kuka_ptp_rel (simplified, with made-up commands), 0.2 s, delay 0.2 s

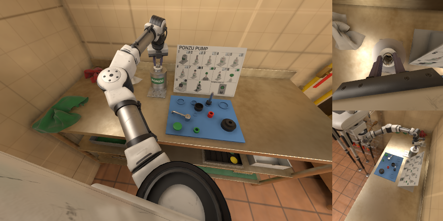R joints -52 103 83 60 -87 -88 144, 894 264 1061, 27 15 -95, 46 -89 0, 29. Torso joints 624. Base. Head 16 50. Camera 244 21 1411, 62 18 -76, 28 -96 0

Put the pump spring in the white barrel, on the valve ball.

PTP_REL {A1 -0.02, A2 -0.06, A3 -0.02, A4 0.02, A5 0.04, A6 0.00, A7 -0.01}
GRIP(41.3)
